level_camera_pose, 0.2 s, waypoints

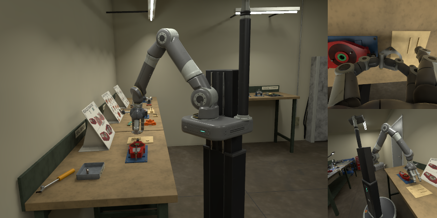R -191 447 1658, -8 99 8, -1 -9 100, 11, tips 0 -19 158, 30 95 176, 0 15 161, -30 94 176. Base. Camera 1419, -1 17 98, 100 3 0
R452612664492599508499491600011t500500500i500500500m500500500r500500500 B500500500

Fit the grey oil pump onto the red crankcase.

R454611658492600505467493594000t500506498m500490494
